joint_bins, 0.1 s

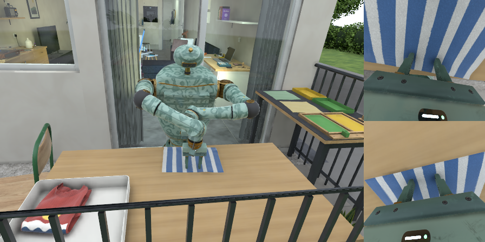R joints 116 3 -113 75 -98 85 44, 558 12 794, -2 0 -100, -2 -100 0, 52. L joints 106 16 -99 116 114 -98 130, 411 13 794, 2 0 -100, -2 -100 0, 52. Torso joints 176. Base. Camera 1442 -123 1461, -90 7 -43, 6 100 4

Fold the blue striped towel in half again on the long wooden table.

128 128 128 128 128 128 128 121 128 128 128 128 128 128 128 120 128 128 128 128
